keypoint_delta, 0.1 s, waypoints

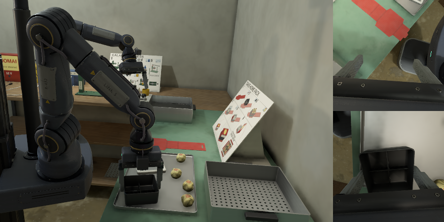R -55 466 716, 0 100 0, 98 0 19, 99. L -135 293 1282, 25 88 -40, -84 0 -54, 110. Base. Camera 507, 2 30 95, 100 -5 0

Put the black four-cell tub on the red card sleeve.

R500464508506500503497499498 L500500499501501501500500503
